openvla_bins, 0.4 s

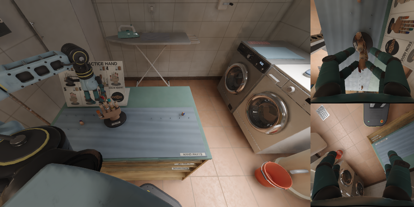R 346 75 168, 0 66 75, -88 -36 31, 112, tips 19 -66 131, 19 66 131, -19 66 131, -19 -66 131. L -285 -28 574, 0 66 76, -8 -75 65, 32, tips 19 24 131, 19 -24 131, -19 -15 129, -19 15 130. Base. Head 29 49. Camera 632, 0 -66 -75

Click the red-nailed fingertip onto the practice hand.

128 128 128 128 128 128 255 128 128 128 128 128 128 128 128 128 128 128 128 128 128 129 128 128 128 73 128 128 128 128 128 128 128 128 128 128 128 128 128 128 128 128 128
